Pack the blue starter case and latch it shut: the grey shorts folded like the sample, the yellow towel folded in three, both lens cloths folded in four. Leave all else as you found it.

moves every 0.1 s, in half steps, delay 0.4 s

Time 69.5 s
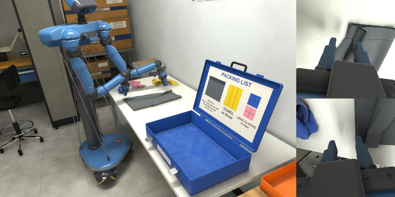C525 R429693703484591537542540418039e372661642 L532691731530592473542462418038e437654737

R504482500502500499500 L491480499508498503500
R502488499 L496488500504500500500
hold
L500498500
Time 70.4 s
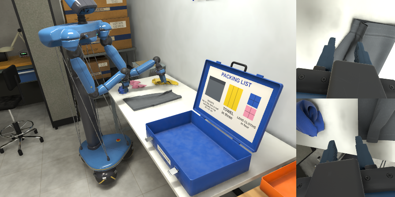C525 R431685703486591539542541419039e375660643 L528683731527595485544474414041e437654735

hold
R501500493500502500500 L497500499501500502500
R505500482499504498500 L495500498501502502496
R509498470496506495500 L493500494501502502500
R512498458493510494500 L490500491503502503494
R518498445493512494500 L484500489504504505500
R518500436492512492500 L482502484502506506500
R517500434492514492500 L481502480502504506497
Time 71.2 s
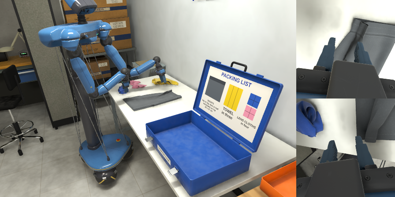C525 R432685701488592538540540418039e374661642 L527683731526595485544474414041e437654735

R515500435492514492500 L479502481504504505495
R513500434491514493500 L478504479503504503500
R513500434491514493500 L476504475502504504497
R513500434492514492500 L478504475502504506500
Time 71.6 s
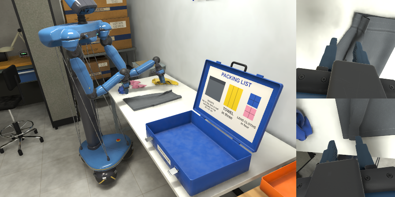C525 R436685688496594534534533412039e371662639 L524683728522596486542478412032e436655734

R513500434492514491500 L477504473504506505497
R511500434490514491500 L475504472504506505500
R511500434491514493500 L474506470502504506500
R511500434492514492500 L474506470502504506500
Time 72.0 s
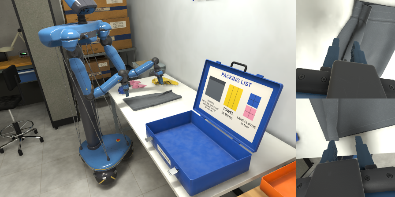C525 R439685675503596529527527408039e368662636 L520684724520597488540481410027e434656732

R508500433492516492500 L474506470504504505494
R508500433491516493500 L473506468504506505500
R508500431489518496503 L470508465502506506495
R505502426490522498500 L466510456503508507500
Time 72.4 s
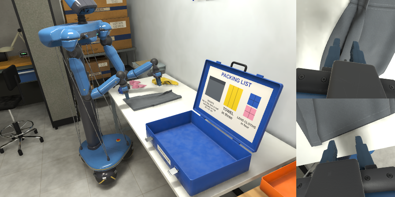C525 R442685658513597522517520403039e363663634 L514685717515598490537485408024e431657729

R504502422491524499500 L460512448506508508496
R501504421492524501500 L457516440506508508500
R501504421490526502500 L456518438505510507500
R499504426489526500500 L458522444505510507500
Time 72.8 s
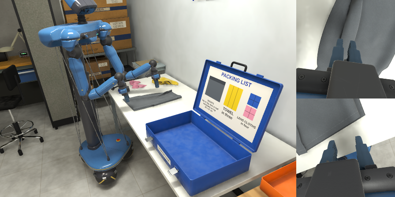C525 R444685645519597515507514401039e361663633 L508687710512599492534489407013e428658727

R496502434489524500503 L463526450506508508492
R494502446492524501500 L474530465505508507500
R493500459492524501500 L485534480502508506500
R493500473494520501500 L492542492502504504500
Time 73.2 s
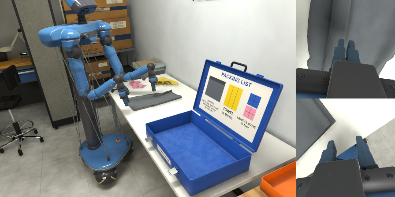C525 R445686625521598503486506401042e361663633 L498691696505600497527495404008e424659723

R495500483498516501500 L497544499
R496500491500510500500 L501536502
R498500496500506500500 L501522502
L500510500
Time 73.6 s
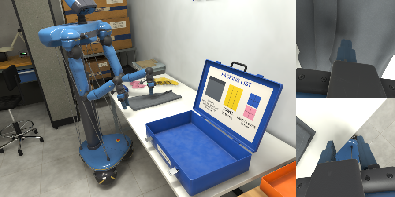C525 R443686615520598494468501405045e361663632 L493698689500600500522500402000e423659722

hold
hold
hold
hold
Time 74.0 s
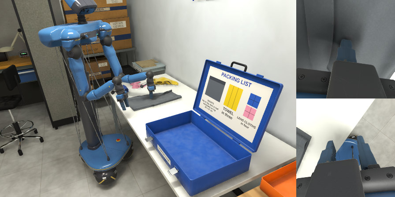C525 R443687613519598492461500408045e361663632 L493705689500600500522500402000e422659722

L500500504
L498500510
L496498517
L495498524
L494500531
L492500536
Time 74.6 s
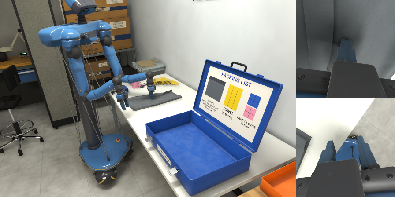C525 R443687613519598492461500408045e361663632 L493705690500600500522500402000e421659723

L492500536
L492500536
L493500535
L493500535
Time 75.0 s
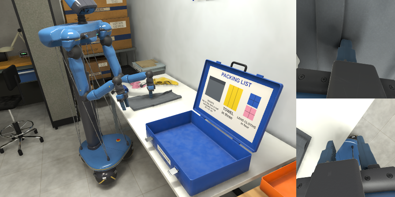C525 R443687613519598492461500408045e361663632 L492705696500600500522500402000e418660725

L492498536
L492498536
L492498536
L492498536
